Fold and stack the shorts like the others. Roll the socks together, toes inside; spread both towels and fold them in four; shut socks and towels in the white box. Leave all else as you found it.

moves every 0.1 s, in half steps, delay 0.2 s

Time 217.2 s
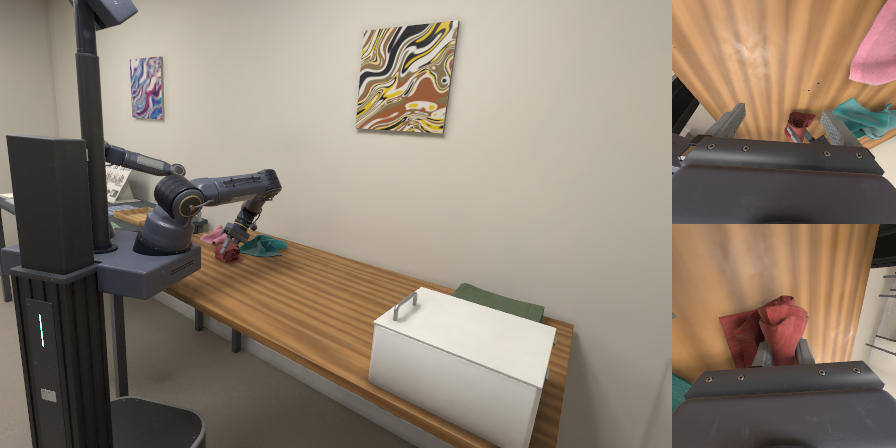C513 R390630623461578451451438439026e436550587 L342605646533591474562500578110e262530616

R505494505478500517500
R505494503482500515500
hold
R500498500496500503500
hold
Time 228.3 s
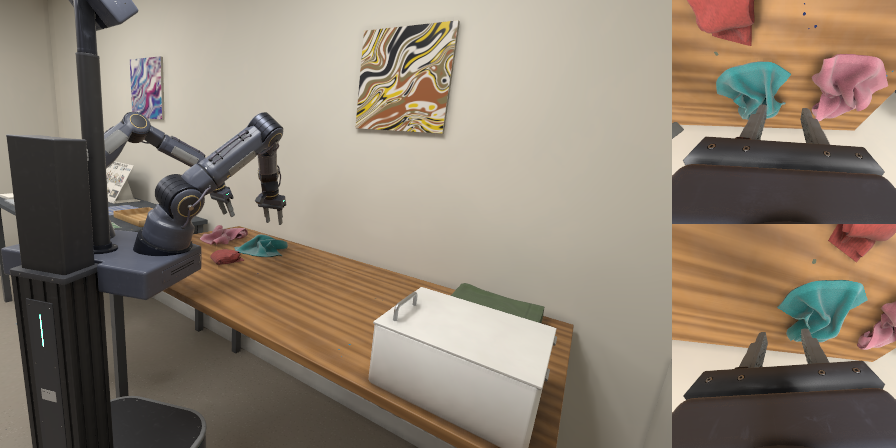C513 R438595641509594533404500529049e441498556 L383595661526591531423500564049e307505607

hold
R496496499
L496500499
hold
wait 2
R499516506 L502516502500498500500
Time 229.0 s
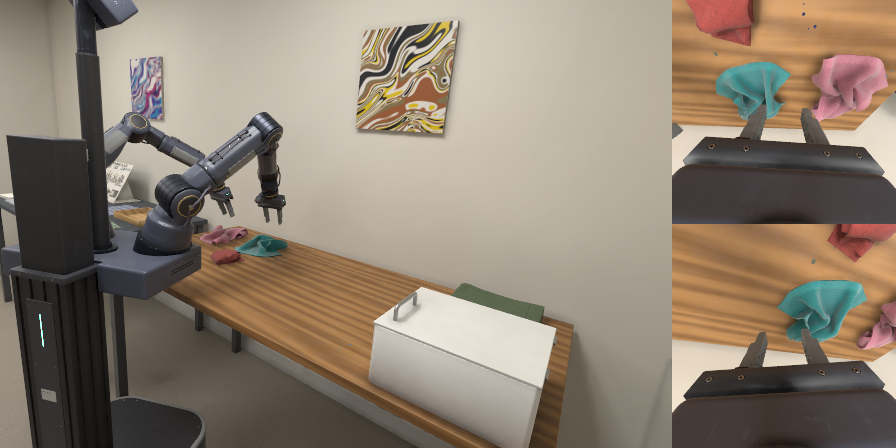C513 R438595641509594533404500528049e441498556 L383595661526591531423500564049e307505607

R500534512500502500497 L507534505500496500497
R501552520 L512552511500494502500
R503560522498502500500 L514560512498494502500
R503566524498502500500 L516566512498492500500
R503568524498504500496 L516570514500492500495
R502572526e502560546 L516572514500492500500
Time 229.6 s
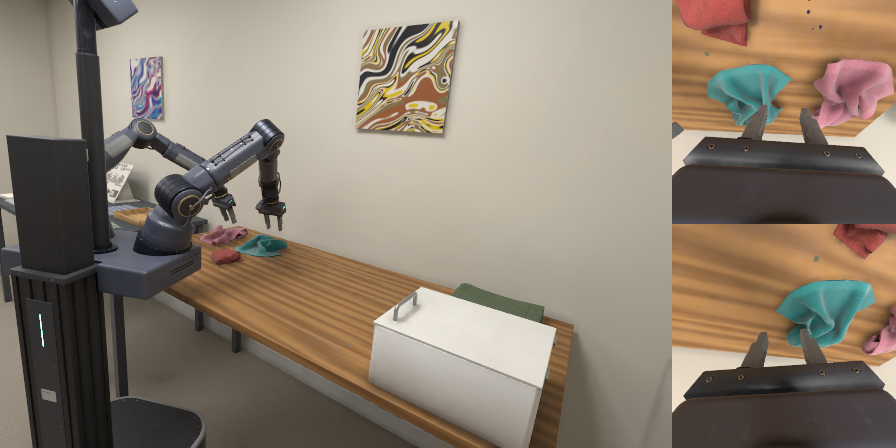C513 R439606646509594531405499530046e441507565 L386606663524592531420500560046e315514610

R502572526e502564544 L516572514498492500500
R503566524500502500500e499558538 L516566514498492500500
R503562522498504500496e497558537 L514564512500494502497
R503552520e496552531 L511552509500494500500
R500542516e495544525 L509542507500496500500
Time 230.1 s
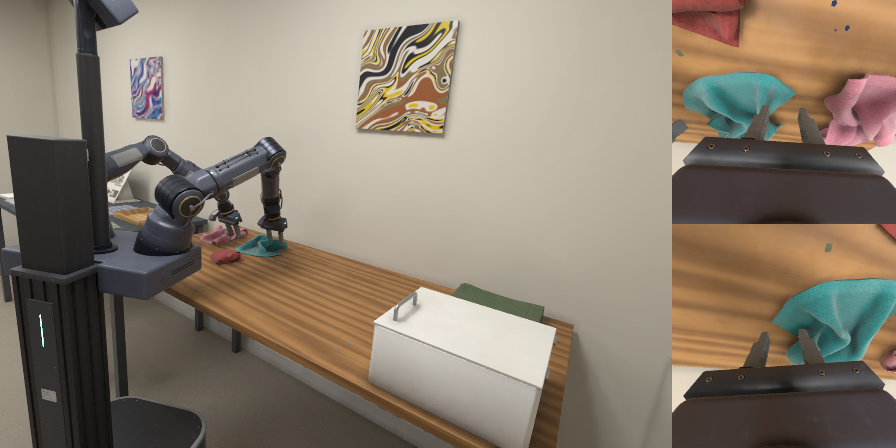C513 R440625653510595530405499532038e442521575 L391625667521593531416500554038e324530612

R499522508e496526515 L505524503
Re499512506
R498498498
hold
hold
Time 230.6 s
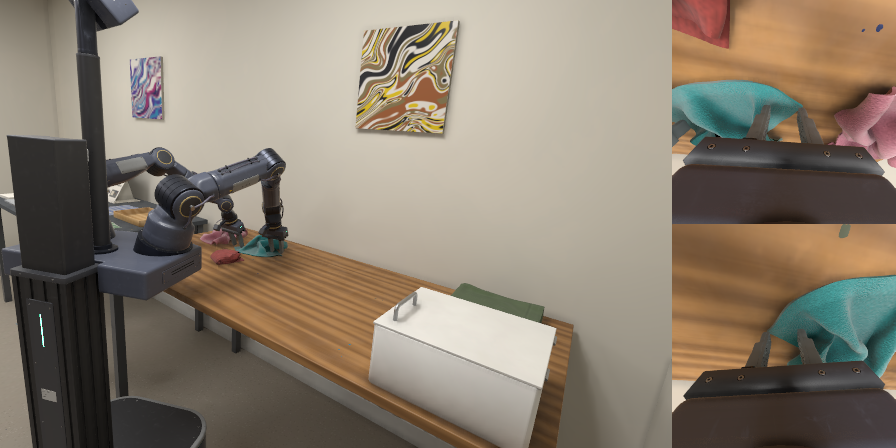C513 R441633656510595529406500533038e441527578 L393633669520593532415500553038e327536612

R498508498 L498508498
R498516498 L498516498
R498512498 L498514498
hold
hold
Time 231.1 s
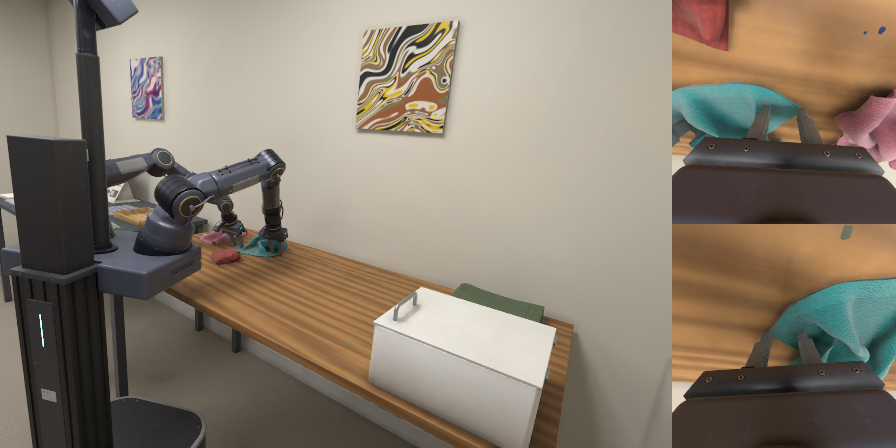C513 R441635656510595529406500533038e441528579 L393635669519593532415500553038e327537612

R498498498
hold
R498502498 L498502498
R498504498 L498504498
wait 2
R498502498501502504500 L498502500498498498500
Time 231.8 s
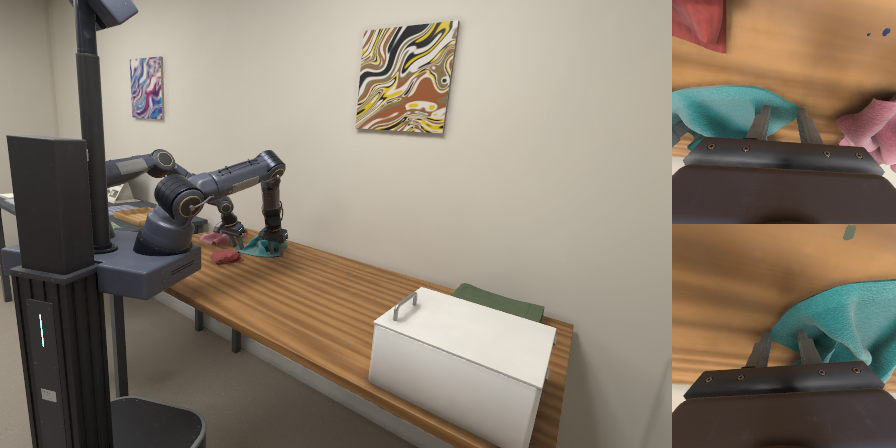C513 R441635656510595530406500533038e441529579 L393635669520593532415500553038e327538612

R498502498503502510495 L498502498497498496495
R498502498503500508500 L498502498497500496500
R496502499
L498502498500500500497
hold
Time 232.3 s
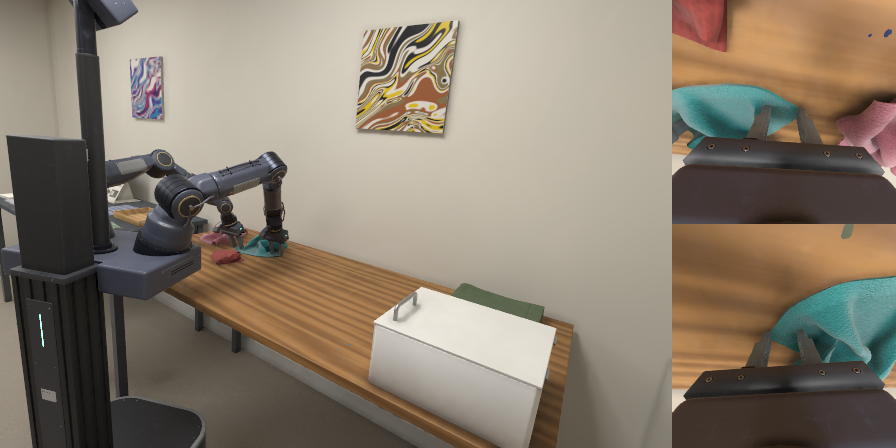C513 R441635656506595531406495533038e443530577 L393636669522593531415503552033e326538613

hold
hold
R496502499500500502495 L499502496500500500496
hold
R496502499500500500497
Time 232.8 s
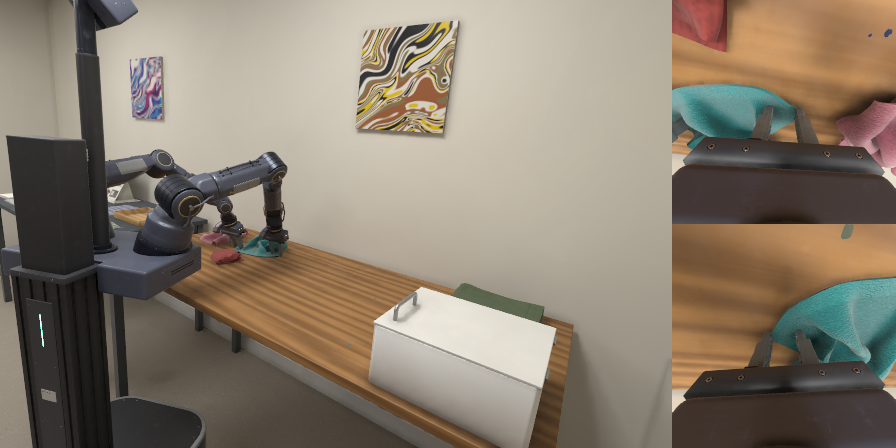C513 R441636656506595531406495533029e443530577 L393636669521593531415502552027e326538613

hold
R496502499500500500496 L499502496500500500495
R496502499 L501502496
hold
hold
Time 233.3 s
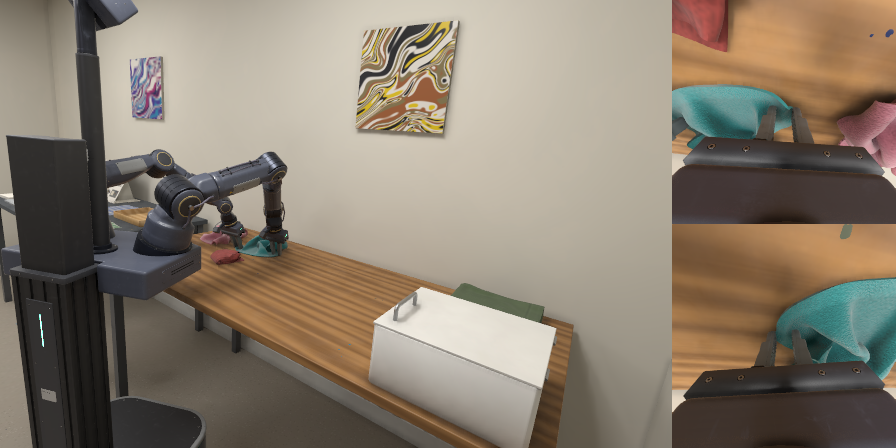C513 R440636656506595531406495533022e443530578 L393636669521593531415502552022e326538613

R496502499500500500495 L499502496500500500495
hold
R494502499500500500497 L499502496
hold
hold
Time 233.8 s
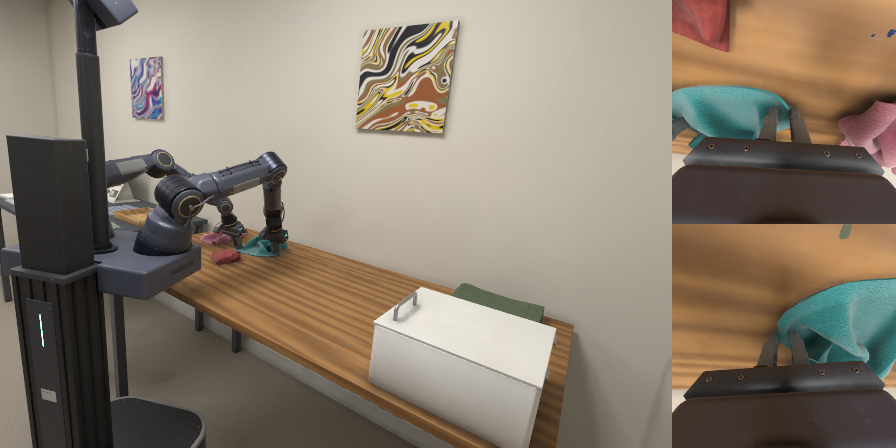C513 R440636656506595531406495533015e443530578 L393636669521593531415502552017e327538613

hold
hold
hold
R498502498500500502503
hold
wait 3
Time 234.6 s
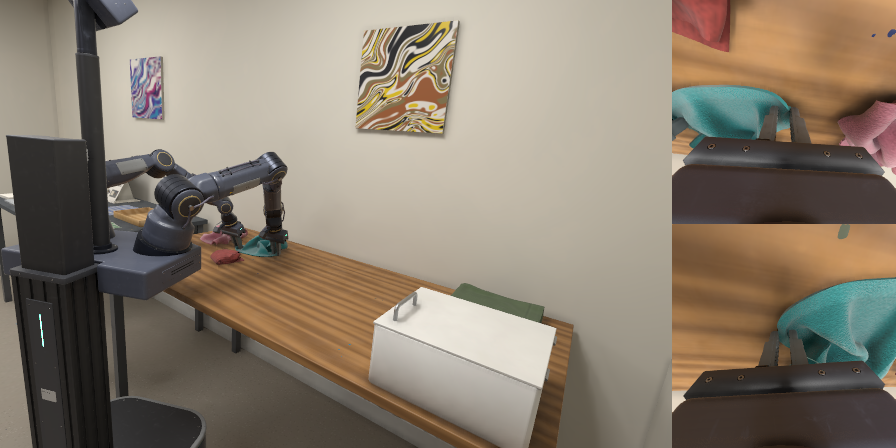C513 R440636656506595531406494533015e443530578 L393636669521593531415502552016e327538613

R496502499500500500497
hold
hold
R498502498500500500509
hold
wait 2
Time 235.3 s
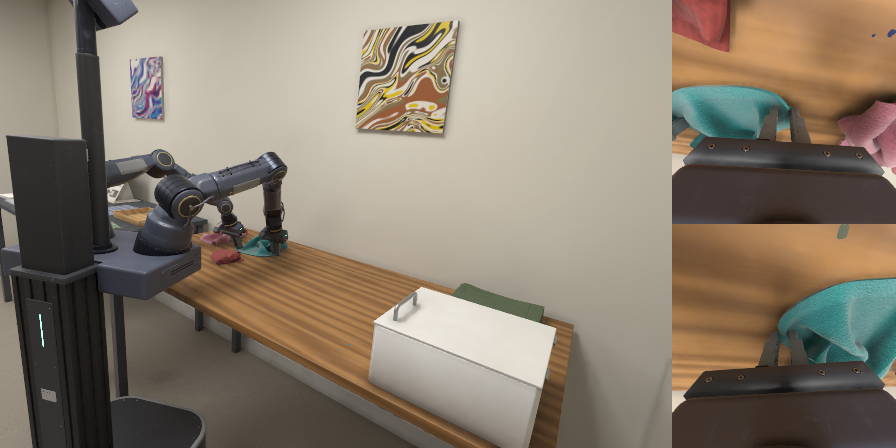C513 R440636656506595531406494533015e443530578 L393636669521593531415502552016e327538613

hold
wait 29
R498502498500500500495 L499502496498500500495
hold
R496502499
L499502496500500500497
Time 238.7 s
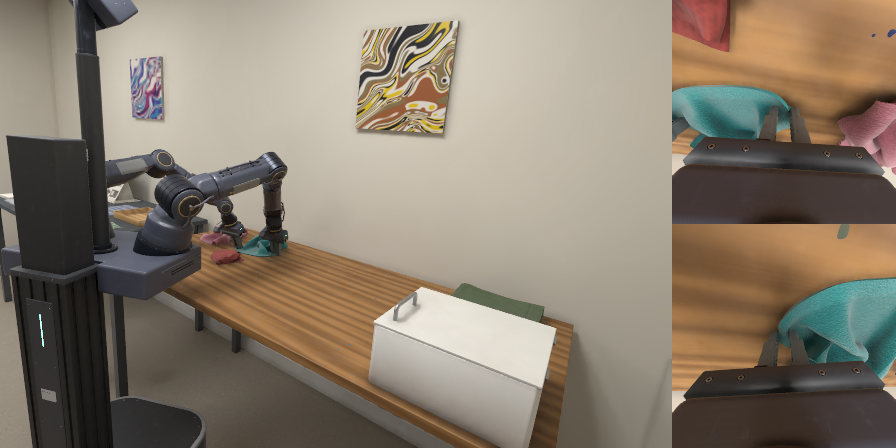C513 R440636656505595531406494533017e443530578 L393636668521593531415502552016e327538613

hold
R498502498500500498497
hold
R498502498498500500503
hold
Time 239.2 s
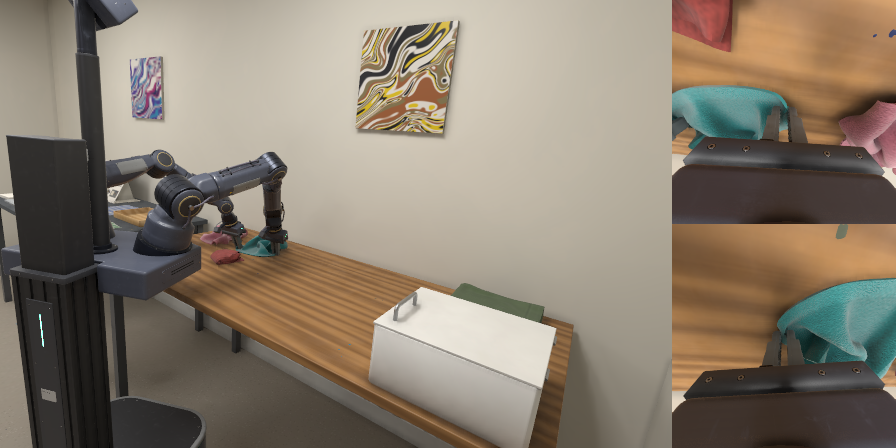C513 R440636656506595531406495533008e442530578 L394636668521593531415502552011e327538613

R498502498500500500497 L499502496500500500497
hold
hold
hold
R498502498500500500503
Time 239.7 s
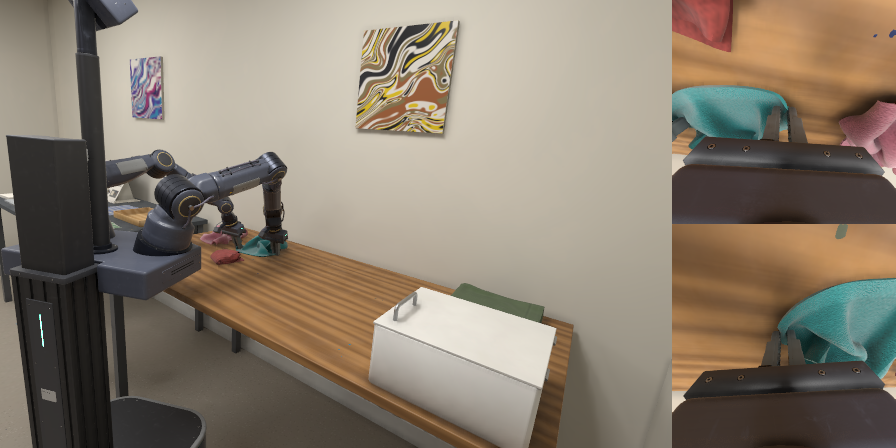C513 R440636656506595531406494533005e443530578 L394636668521593531415502552007e327538613

hold
R498502498500500500497 L499502496500500500497
hold
R496502499
R496502499500500500497
hold
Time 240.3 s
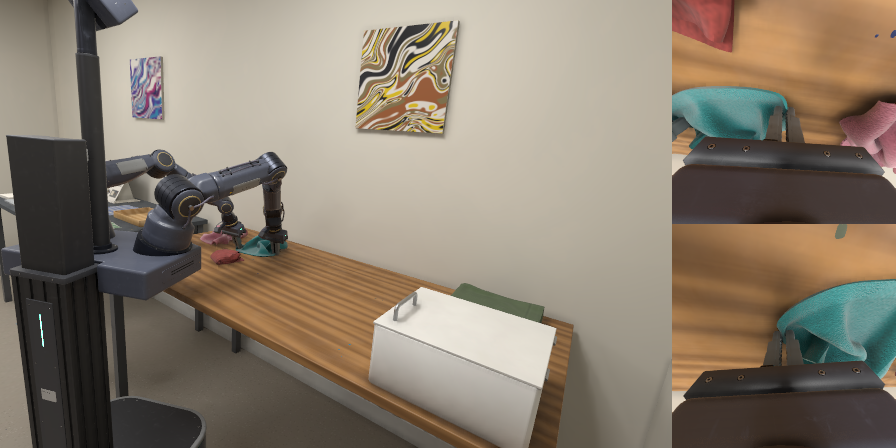C513 R439636657505595531406494533005e443530578 L394636668521593531415502552005e327538613

L499502496500500500505
hold
R498502498500500500505
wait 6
R497488494500500498500 L498490498
R498472488 L496474499
R500458484499500496500 L494458499
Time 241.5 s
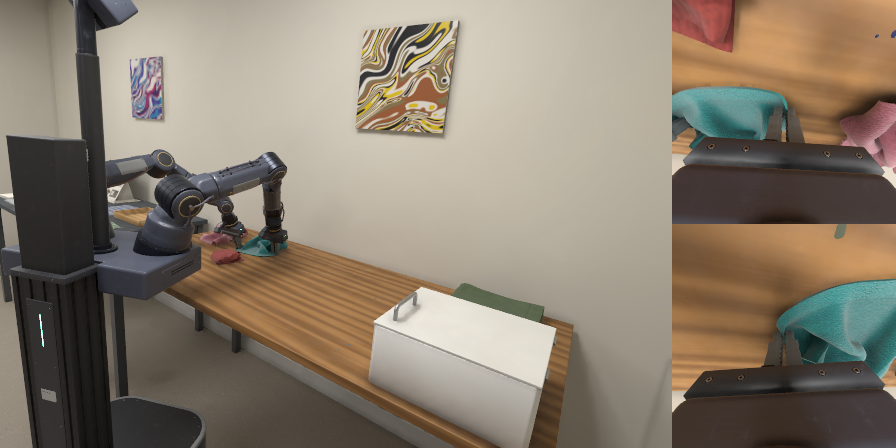C513 R439636656505595531406494534005e442529578 L394635668521593531415502552005e327537612

R501450482497500496500 L492450497500500502500
R501446480497500496500e501464482 L492448497e486472500
R501446482497500496500e503466479 L492448499502500502500
R502454484499500496500 L492454501502500502500
R500464486499500496500 L494462501
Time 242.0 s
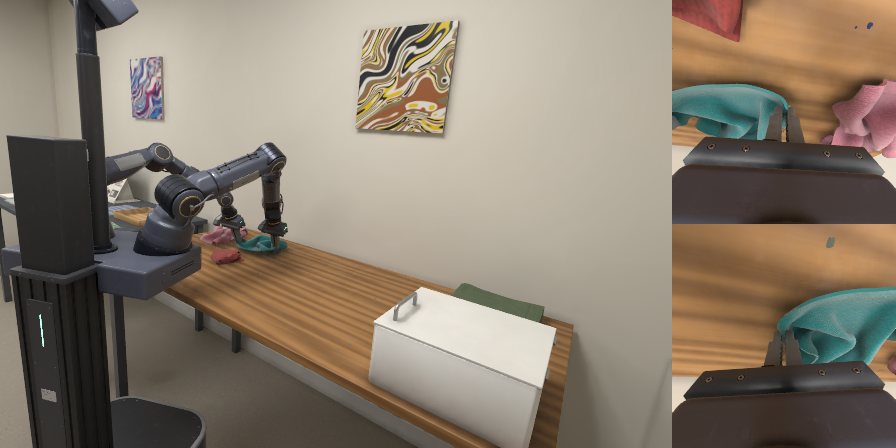C513 R440624652508595530406498534005e442519573 L393625668520593531415501552005e324529612

R499478490 L496480499
R499490496
hold
L498498498
hold
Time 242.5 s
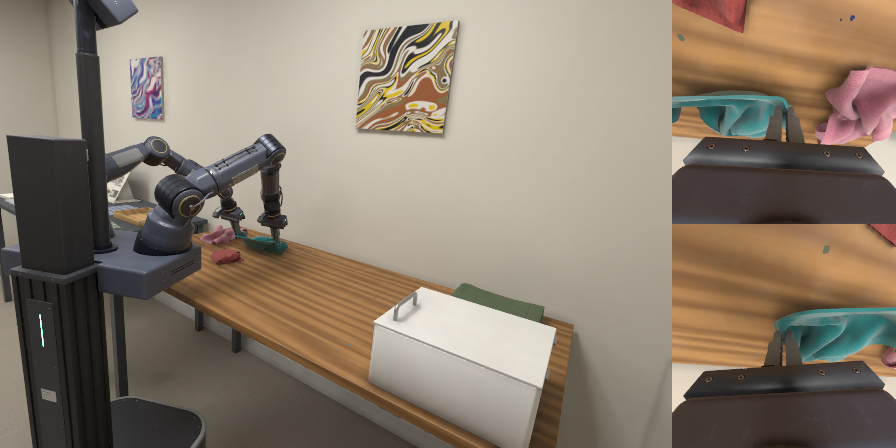C513 R440618650510595529406500534005e442515571 L392619668520593532415500552005e323526611

R498496498 L498496498
R498484498 L498484498
R498468498 L496468499
R497456496502500498500 L495454497500498500500
R497452494 L495450497500496500500
R497446494 L495446497502496500500
